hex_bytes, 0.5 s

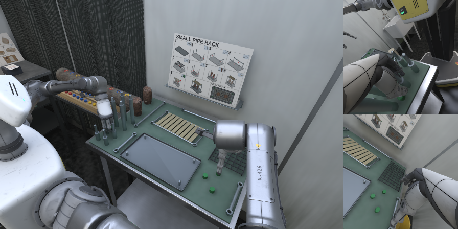R 215 540 464, 0 100 0, 61 0 79, 104, tips 9 -10 133, 25 112 135, 7 113 135, -11 113 131. L -323 691 790, 0 100 0, -49 0 87, 33, tips 15 -26 134, 25 -75 136, 7 -75 135, -11 -44 71. Base. Camera 745, 3 60 80, 100 -4 0

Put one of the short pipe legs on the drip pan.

800800800800800800000800800800800800800800800800800800800800801808800800800CFA8107A480080285D7FF8028507FC800800800800800800
